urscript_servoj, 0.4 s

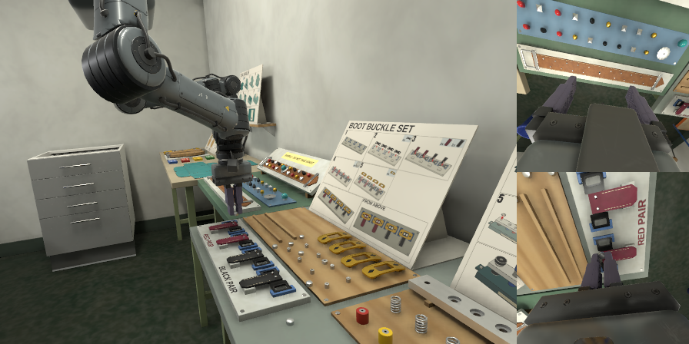R joints -9 26 -40 99 -42 -70 -4, 224 -133 868, 0 0 -100, -100 1 0, 11. L joints -13 -2 9 113 3 -100 -12, 350 303 1003, 0 0 -100, 0 -100 0, 94. Torso joints 674. Base. Camera 28 -944 1130, 31 93 -20, 94 -33 -7
servoj([-0.1616, 0.4517, -0.6937, 1.7345, -0.7411, -1.2271, -0.0715]) # right
rq_move(226) # right
servoj([-0.2249, -0.0268, 0.1577, 1.9703, 0.0496, -1.7441, -0.2082]) # left
rq_move(0) # left
set_torso([0.674])
set_base([0.000, 0.000, 0.0000])

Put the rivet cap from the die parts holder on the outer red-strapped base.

servoj([-0.1432, 0.4435, -0.7533, 1.7198, -0.6870, -1.2290, -0.0739]) # right
rq_move(255) # right
servoj([-0.2247, -0.0276, 0.1585, 1.9703, 0.0495, -1.7442, -0.2092]) # left
set_base([0.000, 0.000, -0.0001])
